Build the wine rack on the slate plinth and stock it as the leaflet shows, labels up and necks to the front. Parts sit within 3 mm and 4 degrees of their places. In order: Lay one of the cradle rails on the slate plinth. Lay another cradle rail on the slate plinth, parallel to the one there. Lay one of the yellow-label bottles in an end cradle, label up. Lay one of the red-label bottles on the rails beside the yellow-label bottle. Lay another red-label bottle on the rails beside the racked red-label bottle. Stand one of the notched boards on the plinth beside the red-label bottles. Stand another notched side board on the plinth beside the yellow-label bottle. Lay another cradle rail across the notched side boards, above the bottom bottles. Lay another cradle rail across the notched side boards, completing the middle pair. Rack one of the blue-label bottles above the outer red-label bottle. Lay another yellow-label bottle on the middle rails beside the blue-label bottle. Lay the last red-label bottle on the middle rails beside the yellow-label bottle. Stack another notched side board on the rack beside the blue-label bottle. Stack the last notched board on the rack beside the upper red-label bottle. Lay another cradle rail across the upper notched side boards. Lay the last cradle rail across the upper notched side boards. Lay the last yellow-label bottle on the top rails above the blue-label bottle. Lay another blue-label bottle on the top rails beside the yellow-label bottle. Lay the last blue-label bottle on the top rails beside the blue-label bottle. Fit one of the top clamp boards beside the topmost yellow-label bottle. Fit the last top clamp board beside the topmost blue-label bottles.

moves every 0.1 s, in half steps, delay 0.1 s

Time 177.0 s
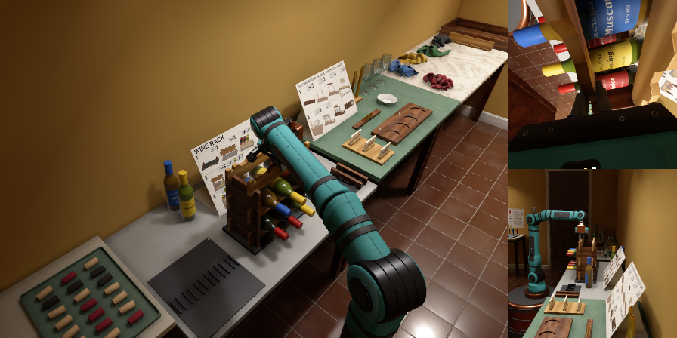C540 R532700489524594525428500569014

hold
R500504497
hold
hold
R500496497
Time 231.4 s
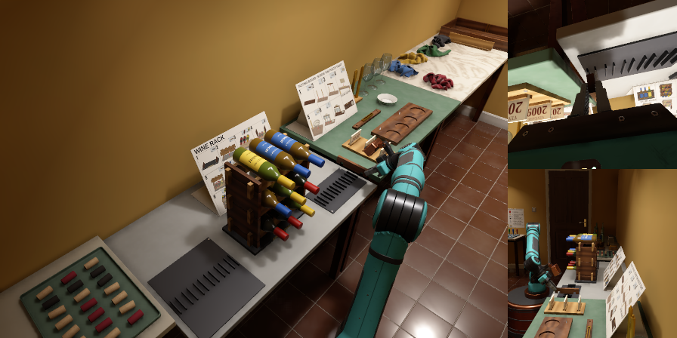C540 R634752553453575546430500428013

R413344451
R406344446
R402342445
R400344443
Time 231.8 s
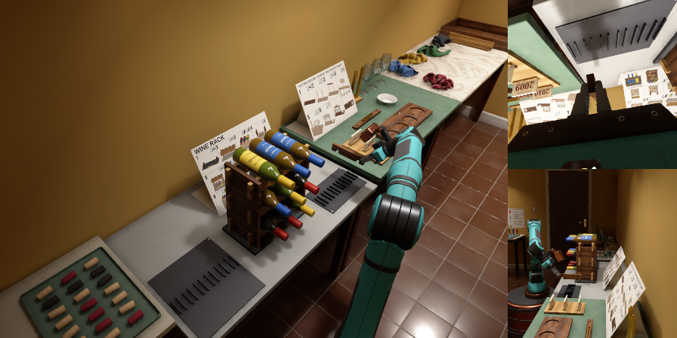C540 R622730547453575546430500428013

R400344443
R396344442
R396346442
R392350438
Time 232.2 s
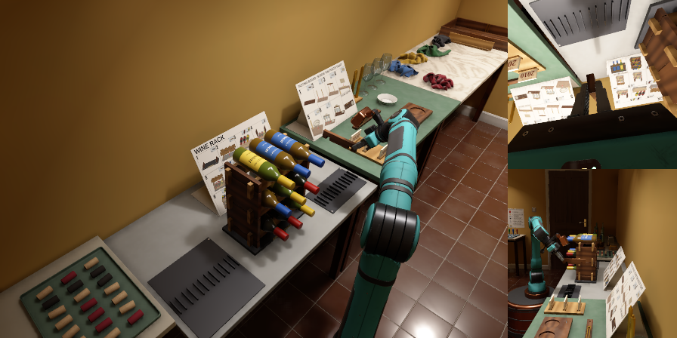C540 R607708539453576546430501428013

R389354435
R382364431
R374374425
R364400418
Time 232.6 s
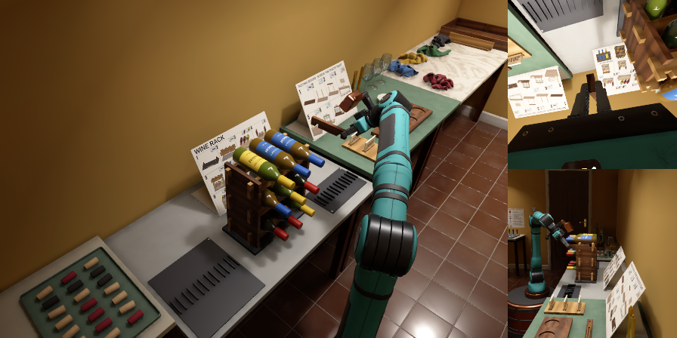C540 R591687530453576546430501428013

R354432410
R356478409
R364516412
R395540427
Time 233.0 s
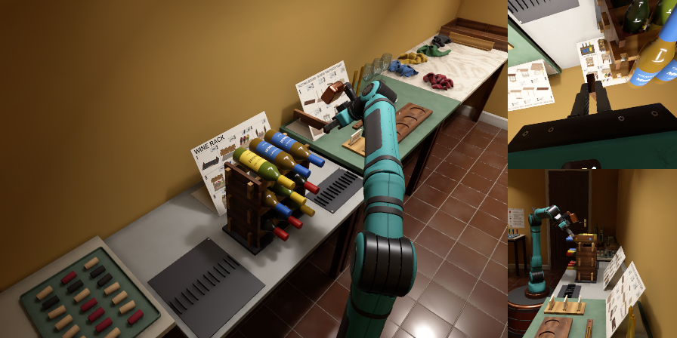C540 R572677519453575546430501428013

R426548447
R459536467
hold
hold
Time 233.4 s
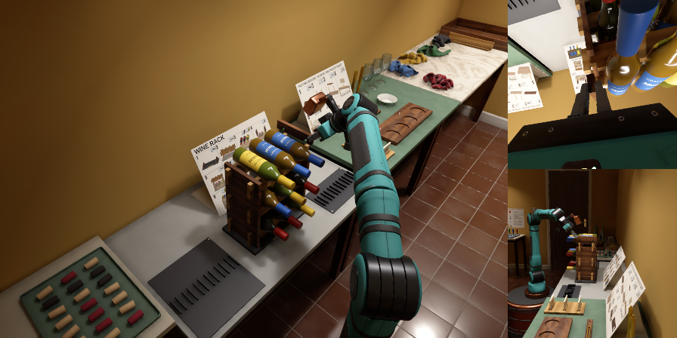C540 R559684510453575546430501428013

hold
hold
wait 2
R501504496
R504510493500500503500
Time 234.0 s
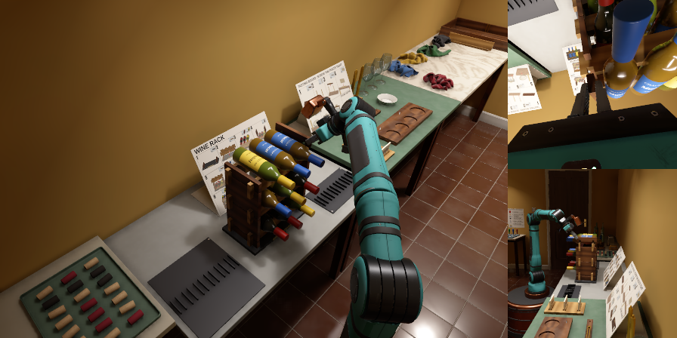C540 R558685510453575546430500428013

R503520492
R502526493
R501532496
R500536497
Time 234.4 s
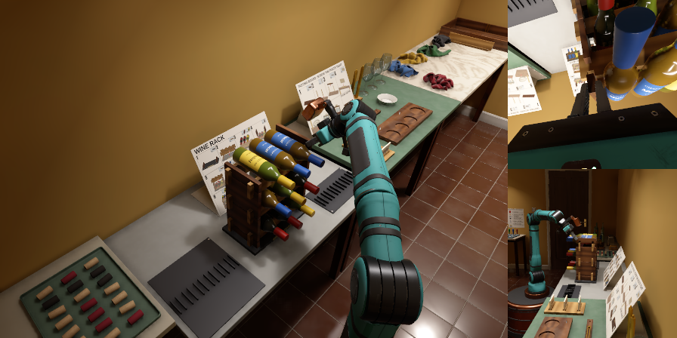C540 R558687509452575546430499428013

R500540497
R500538497
R500526497
hold
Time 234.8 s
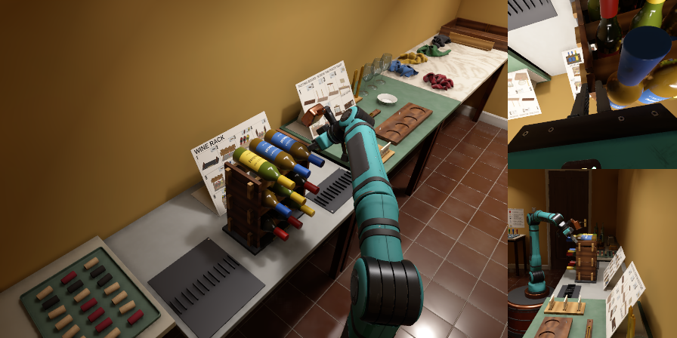C540 R558693509452575546430499428013

hold
hold
hold
hold
R500500497500500500510
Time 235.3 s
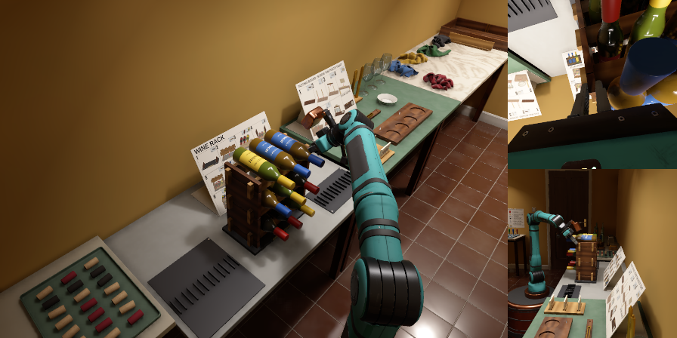C540 R558695509452575546430499428013

R500498497500500500504
hold
hold
R500496494
R509482486
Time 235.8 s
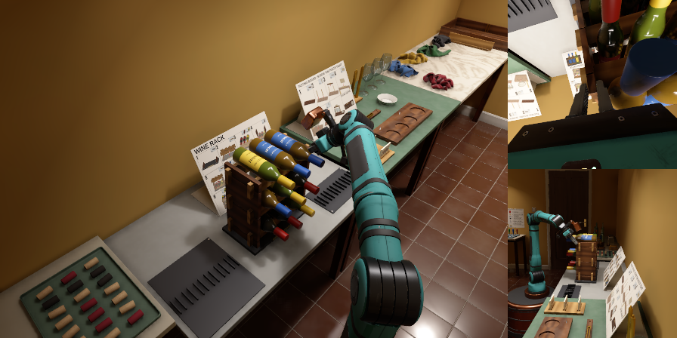C540 R558695509452575546430499428017

R520464475
R528430454500500497500
R528400431499500496500
R506382408497500494500
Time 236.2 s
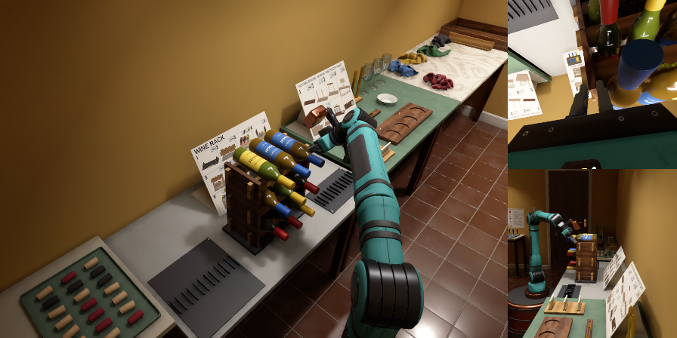C540 R560692507452575546430499428017

R480376391494500491540
R451388383492500491540
R431402383490500490532
R432426399490500493500
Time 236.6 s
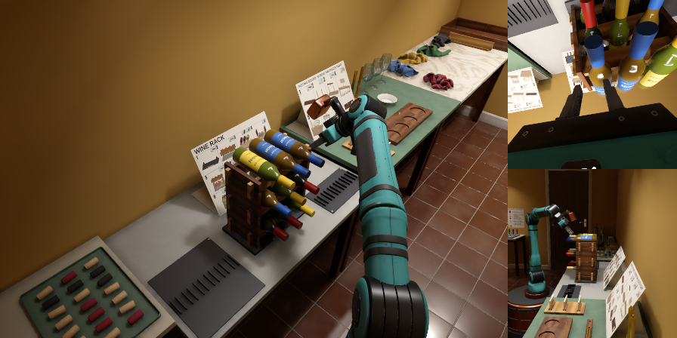C540 R560675493455577544430500428049

R443446421492500494500
R464466449
hold
hold
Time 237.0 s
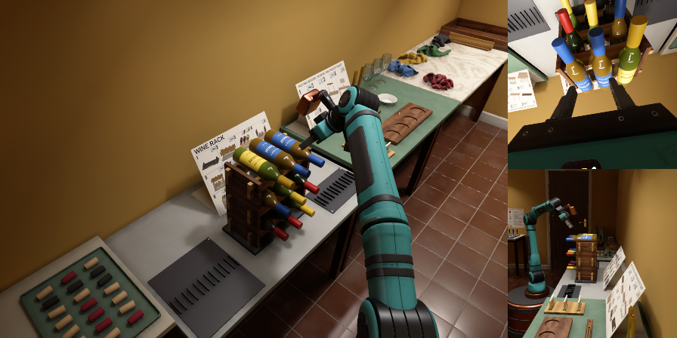C540 R550665480458581541430500428059

hold
hold
hold
R513514490494504503497
R527532482487508507500
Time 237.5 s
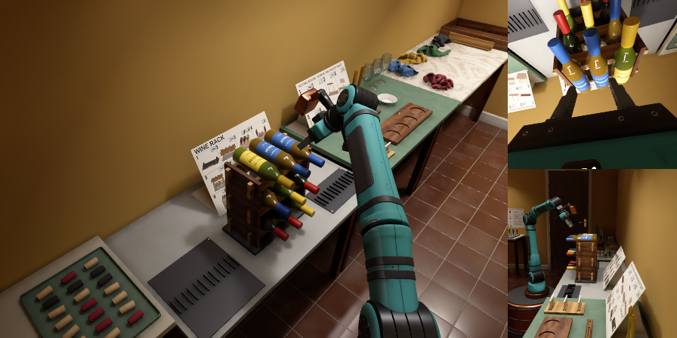C540 R549665479458581540430499428059

R548564469474516517500
R565590460465522524500
R580614455458530535500
R585628451454534542500
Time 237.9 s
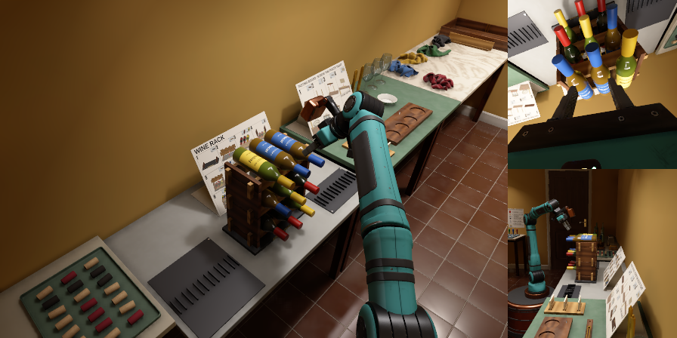C540 R555672475455582535427489433056

R584636453452538548500
R577642455449540554500
R563644461449542560500
R553644466449546565500
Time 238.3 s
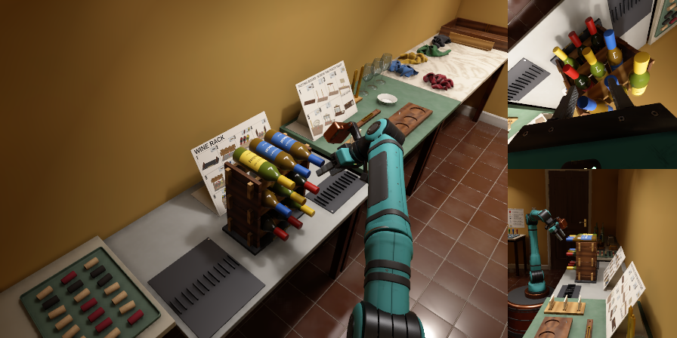C540 R567691469442577525423457454056

R543642473456550572500
R539638480463552576500
R532636493475556578500
R521636509484558578500
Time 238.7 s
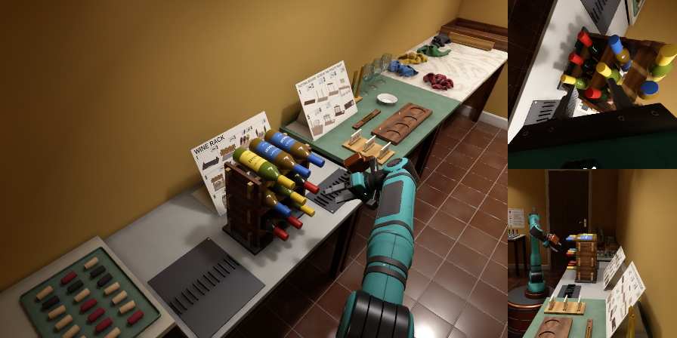C540 R574713465423559525437424485056

R500636532493560578500
R482636553501560574500
R468628570508558568500
R459616575509552557500
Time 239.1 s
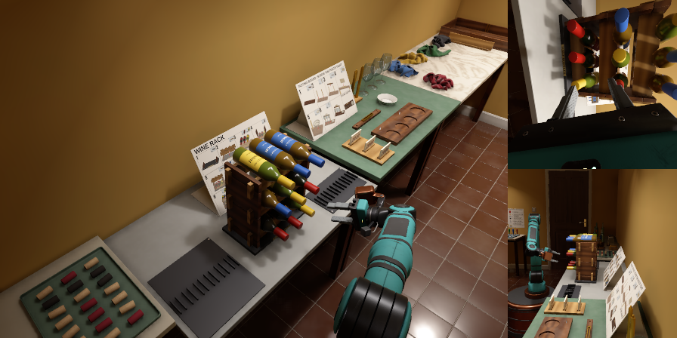C540 R575733468416528546471404504056

R460590567510542543500
R464566553508530529500
R476538533506518516500
hold
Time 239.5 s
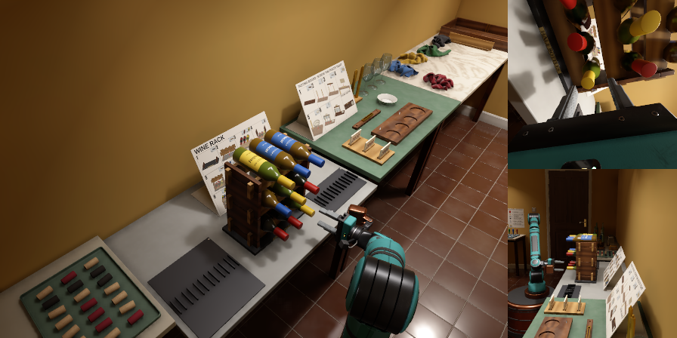C540 R570748479425504566498400504056

hold
hold
hold
hold
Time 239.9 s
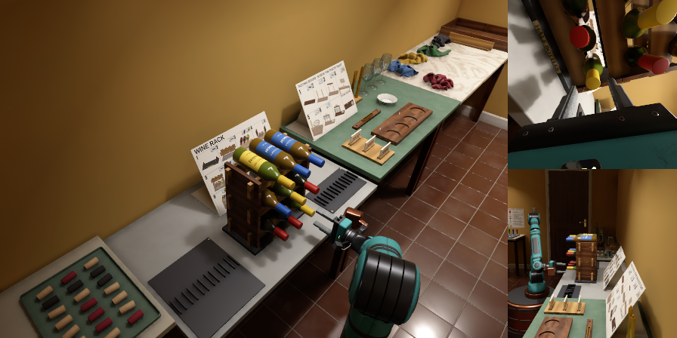C540 R568751481428500569502400502056

R483496515
R467496529
R449496549
R439496556501500502500
R447496549
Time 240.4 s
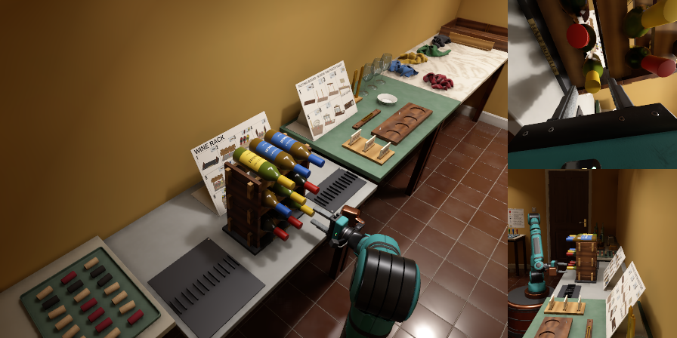C540 R563751486427500569502400502056

R457496537
R476496521
hold
hold
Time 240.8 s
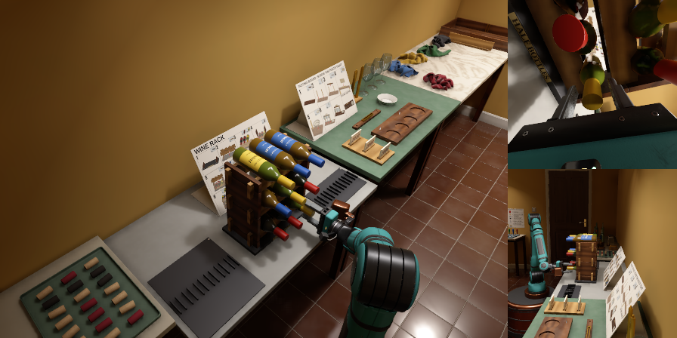C540 R557751491427500569502400502056

hold
R500496497500500500460
R500496497500500500460
R500496497500500500460
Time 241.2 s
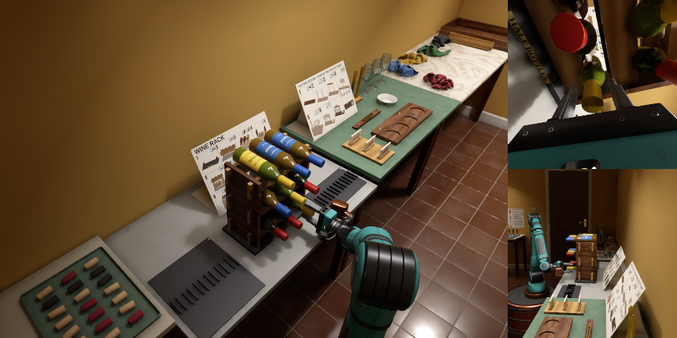C540 R557751492428500569502400502035

R500498497500500500471
hold
R500498497501500499500
R501496496
R502496494503500497500
hold
R505496494503500497500
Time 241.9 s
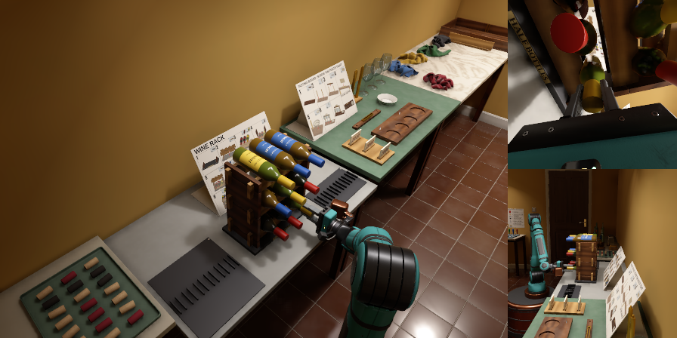C540 R557751492428500569502400502029

hold
R504498495
hold
hold
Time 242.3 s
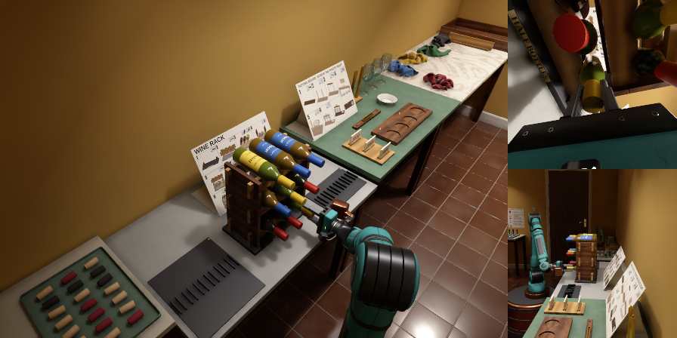C540 R557751491427500569501400501029

hold
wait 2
R502496496501500498521
hold
hold
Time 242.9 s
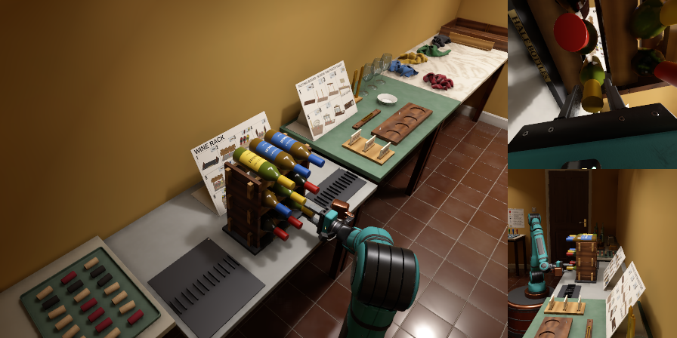C540 R557751491427500569501400500050

R499498497
R507498490
R522498476
R543494452
R567490429497496497500
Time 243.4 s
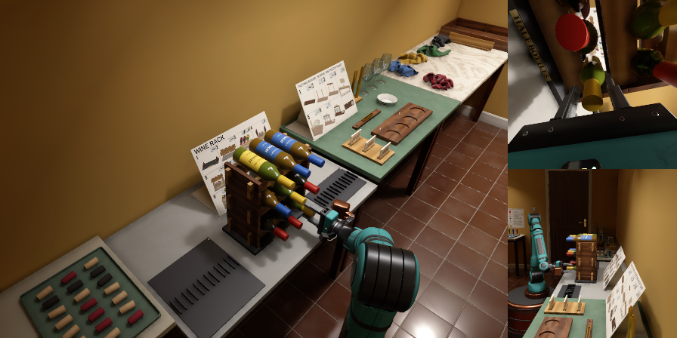C540 R558751491427500569500400500050

R577470412494486490500
R573442402487472475500
R556414405484456460510
R536388414480442445500
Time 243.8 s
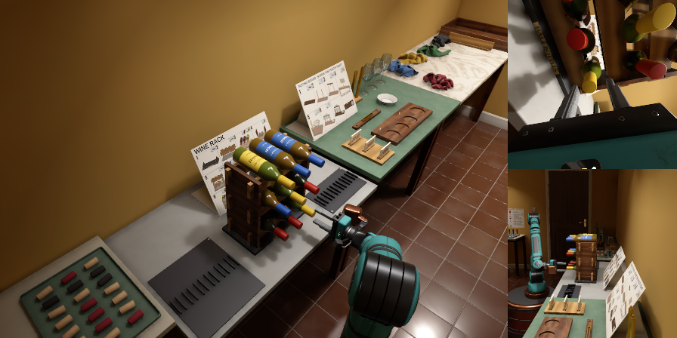C540 R568748480424504565497400502050

R521372428483436435500
R508362442486432429500
R498356453495432423500
R488350463504434422500
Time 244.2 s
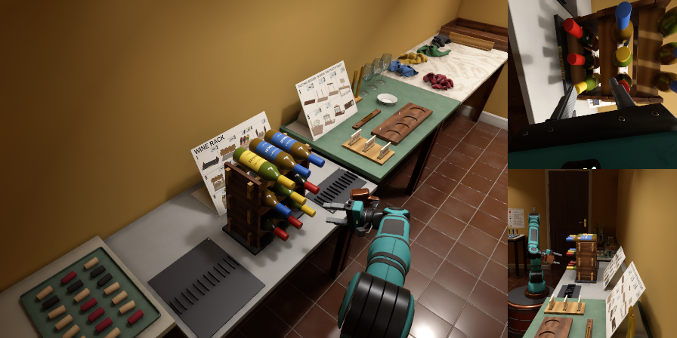C540 R572731468414532539467406505060

R478346475517436423500
R470344489528440425500
R460344501541444429500
R451344515550448434500
